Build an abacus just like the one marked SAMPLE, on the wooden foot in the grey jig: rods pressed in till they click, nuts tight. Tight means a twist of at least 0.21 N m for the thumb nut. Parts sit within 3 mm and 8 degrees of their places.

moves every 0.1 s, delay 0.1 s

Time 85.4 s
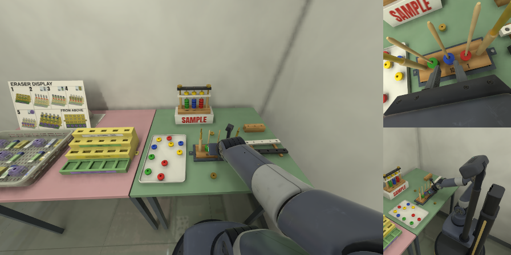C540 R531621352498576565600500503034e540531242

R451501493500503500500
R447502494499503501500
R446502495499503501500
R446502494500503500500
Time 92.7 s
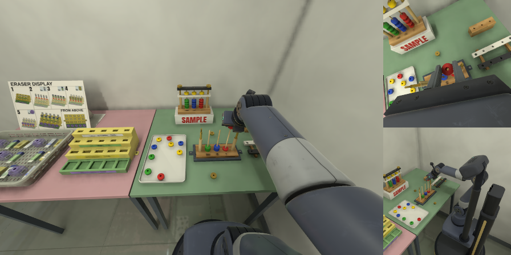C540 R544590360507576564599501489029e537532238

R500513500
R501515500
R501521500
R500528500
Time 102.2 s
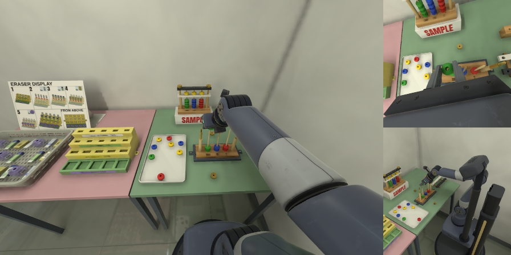C540 R521590359489577563599500517029e541532239

R500500500
hold
hold
R500504500
R500509500
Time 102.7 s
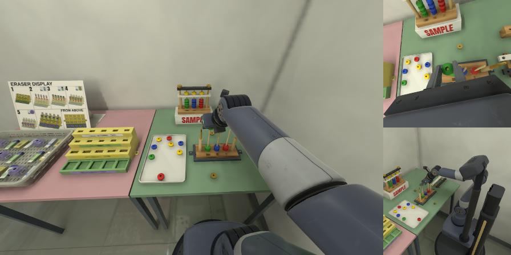C540 R521590359489577563598500517029e541532239

R500512501
R500513501
R501518500
R501523500
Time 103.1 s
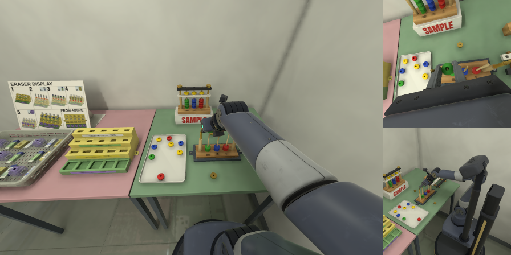C540 R521596359489577563598500517029e541532240

R501532500
R500539500
R501538500
R501531500
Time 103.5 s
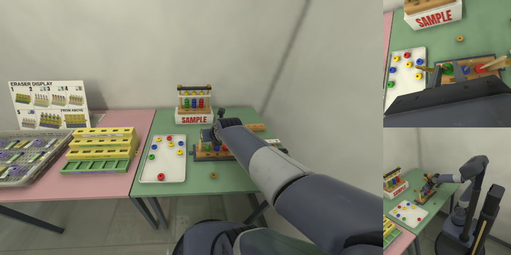C540 R521608359489577563598500517029e540531245

R501521500
R501514500500501500510
R501507500500501500505
hold
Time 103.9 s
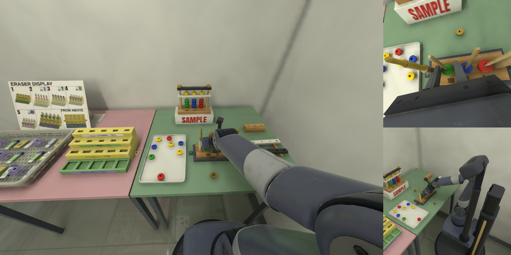C540 R521619359489577563599500517037e539530250

hold
R500500500
hold
hold
hold
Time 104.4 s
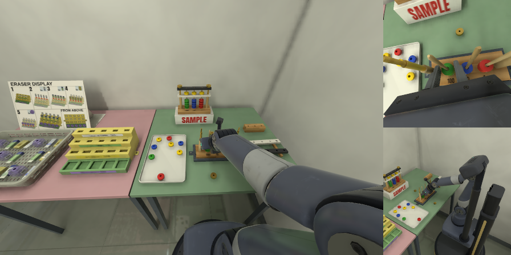C540 R521619359489577563599500517034e539530251

R502498493
R502496486
R499494478
R491494473500501500500
R476496478500503500500
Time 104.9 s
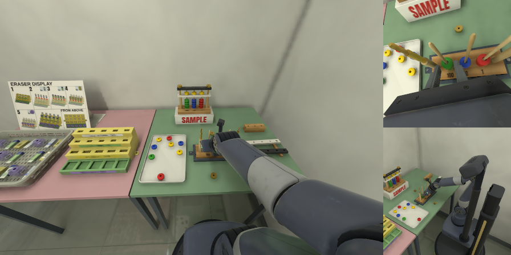C540 R521618353489576564599500517034e541531244

R462500487500504500500
R454503496500505500500
R450504502500506500503
R451504513500506501500
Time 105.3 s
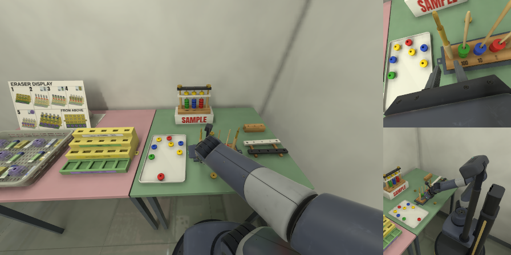C540 R506617347493576564599500511034e546531245

R455504523500506501500
R461505533499506501500
R466505540499505501500
R470504544500505501500
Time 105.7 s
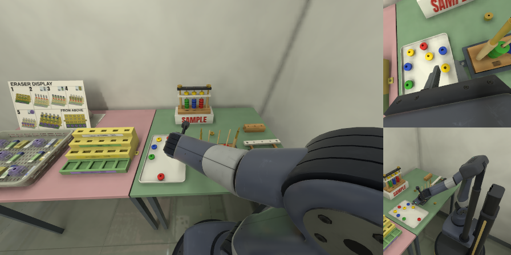C540 R489619354499576565600500503037e535529264

R473503544501505500500
R474503543501505500500
R476503540500504500500
R483501529500503501500
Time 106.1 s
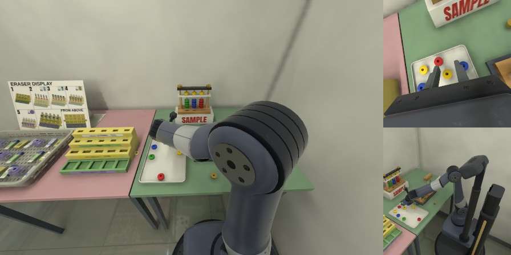C540 R474621375504576564600500493037e519534281

R490500519501502501500
R496499509
hold
R501499500500500500500
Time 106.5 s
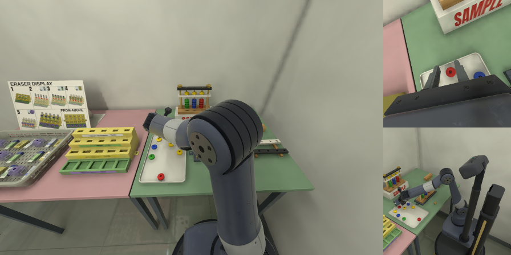C541 R468622382506576564600500490037e513537287

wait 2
R501499499
hold
R501499499
R502498499
hold
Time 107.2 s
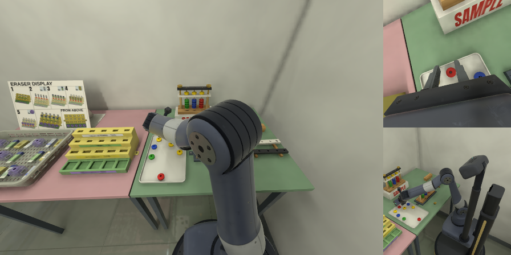C540 R468622384506576564599500490037e513537289

hold
hold
R501505498
R501512497
R501518496
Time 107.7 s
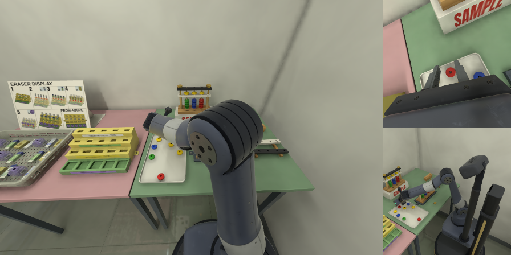C540 R469622384506576564599500490037e513537289

R501521497
R501517498
R501510499
R501504499
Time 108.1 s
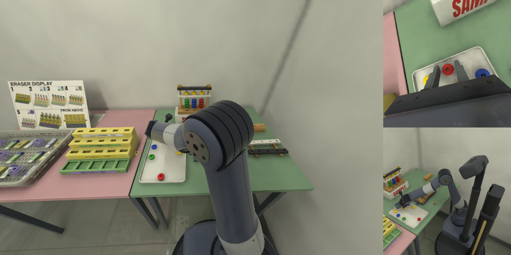C540 R469630383506576564599500490037e511539291

hold
hold
R501499500500500500488
hold
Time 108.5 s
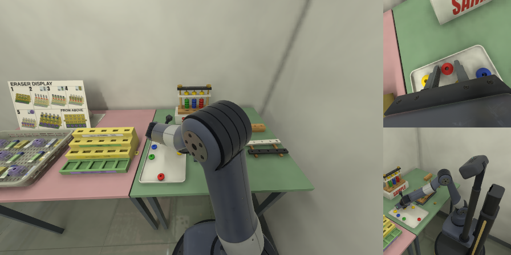C540 R469632383506576564600500490037e511539292

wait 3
R501500500500500500495
hold
hold
R501493499
R503484499
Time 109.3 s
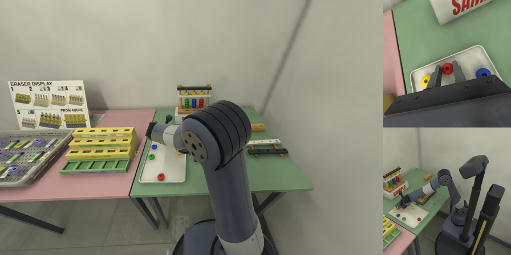C540 R469631383507576564599500490029e511539292

R511474500
R522467500
R534465499
R542467499
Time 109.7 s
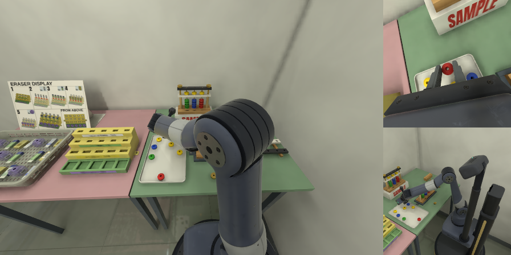C541 R475620381506576564600500491029e516536285

R544468500
R544469500
R545469499
R545470497
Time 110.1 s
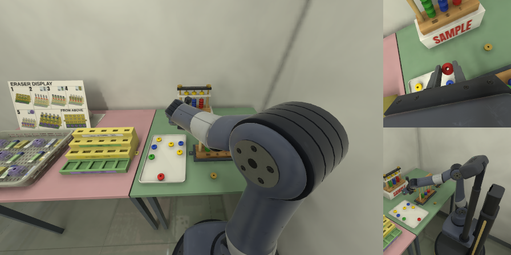C540 R494606383506577564600500490029e528531277

R546473492500501500500
R547477487
R547482482
R546486477
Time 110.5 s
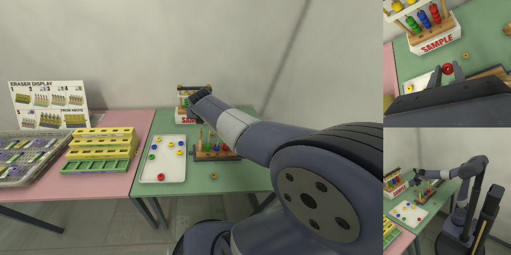C540 R514595379506576564599500490029e536529265

R546490473
R544493471
R542494471
R539494473500501500500
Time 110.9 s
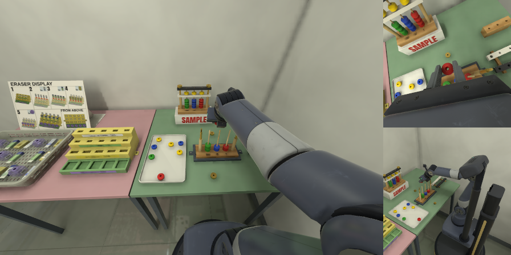C540 R533591367506576564599500490029e539530248

R528496481
R518498488
R509499495
hold
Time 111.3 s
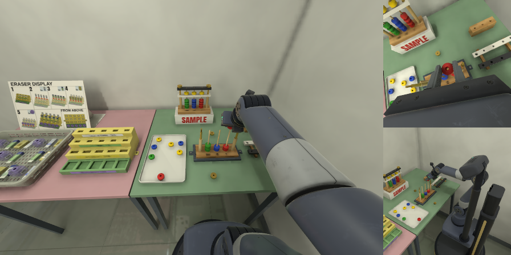C540 R544590359507576564599501489029e537532238

hold
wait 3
R500501500
R500501501
hold
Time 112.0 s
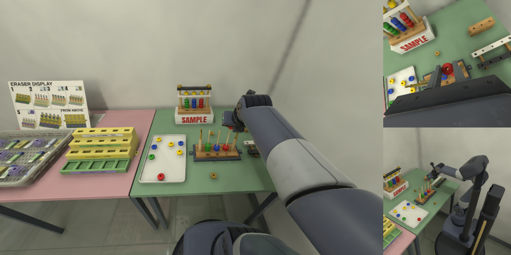C540 R544590359507576564599500489029e537532238

hold
hold
R501505500
R501509501
R501511501
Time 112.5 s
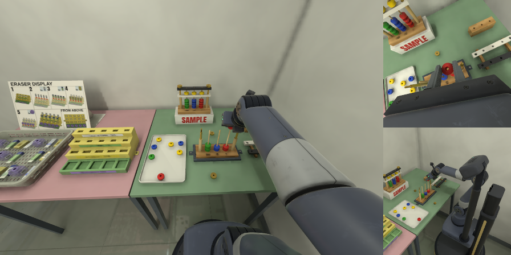C540 R544590359507576564599500489029e537532238

R500513500
R500518500
R501524500
R501532500
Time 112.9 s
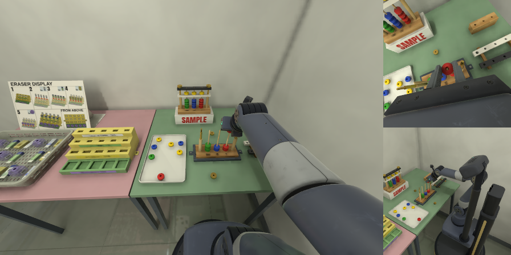C540 R544597360507576564599500489029e537532240

R501539500
R501537500
R501531500
R501522500
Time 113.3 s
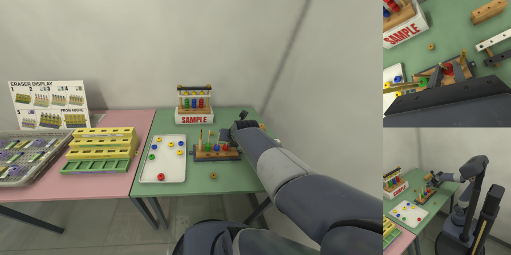C540 R545612360507576564599500489029e537531246

R501514500500500500510
R501507500500500500506
hold
hold
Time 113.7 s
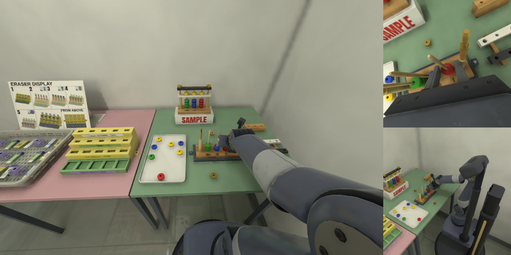C540 R545619360507576564599500489035e537530250

hold
R500500500
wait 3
R500498494
R498496487
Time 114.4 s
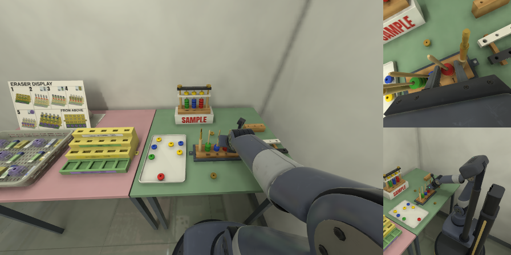C540 R544619360507576564599500489035e537530250

R493494477500501500500
R486494473500502500500
R477497477499505500500
R470501486499508500500
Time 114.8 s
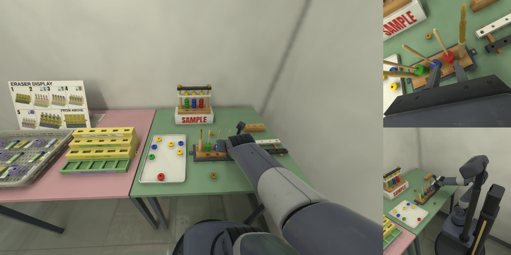C540 R540616350508576564599500487035e538532239

R464503492500510500500
R457503493500512500500
R453504496500513501500
R451505502500514501500
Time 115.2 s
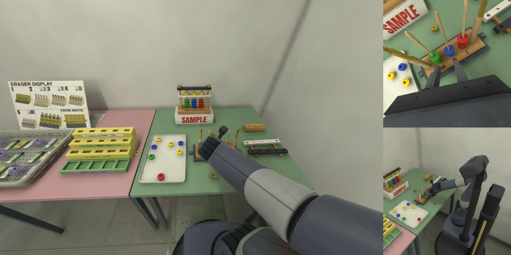C540 R523617346519576562596499471035e546532242

R453505510500515501503
R456505520500515501500
R461505529500515501500
R466505536499514500500
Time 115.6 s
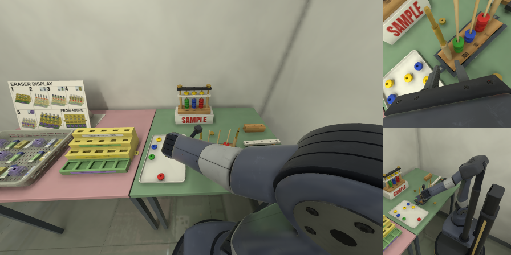C540 R503619352532576557587500451038e535529263

R471504538499512500500
R474504538500511501500
R478503533501510501500
R485501523501507500500
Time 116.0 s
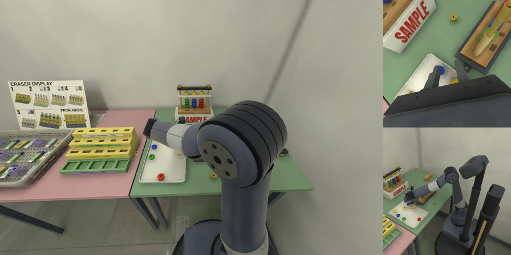C540 R492621366541577550577500437038e518534282

R492500513500503500500
R498500505
hold
R501499499501500500500
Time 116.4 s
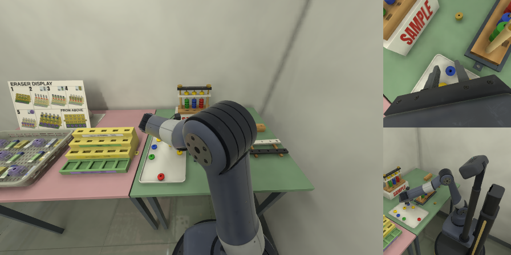C541 R486622371544577547573500432038e511538288

R501499499
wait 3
R501499499
hold
hold
R501505500
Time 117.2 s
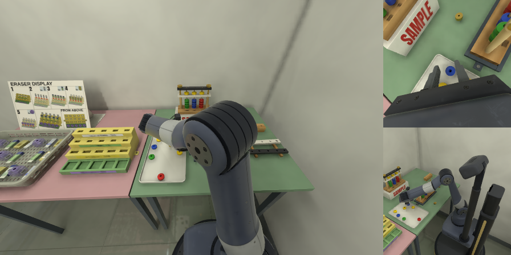C540 R487622373544576547573500432038e512538289

R500512500
R500518500
R500519500
R500515500
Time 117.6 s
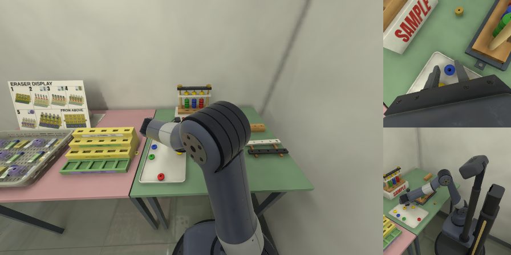C540 R487628373544576547573500432038e510539291

R500510500
hold
R501501499
R501500499499500500487
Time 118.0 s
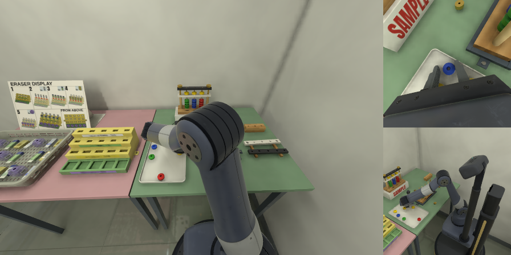C541 R486632371544576548573500432038e508540291

hold
hold
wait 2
R501499500501500500496
hold
